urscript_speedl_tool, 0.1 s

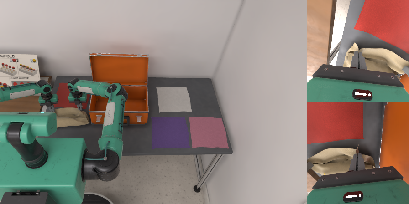R -412 1271 966, 0 99 -12, 100 1 7, 2. L -594 1278 943, 3 99 -13, 97 0 25, 2. Base. Camera 1329, 6 77 64, 100 -8 0

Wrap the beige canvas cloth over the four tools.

speedl(in_tool([-0.041, 0.008, -0.039, -0.02, 0.21, -0.07]), a=5) # right
rq_move(242) # right
speedl(in_tool([-0.034, 0.000, -0.026, 0.01, 0.23, 0.03]), a=5) # left
rq_move(243) # left
set_base([0.000, 0.000, 0.00])
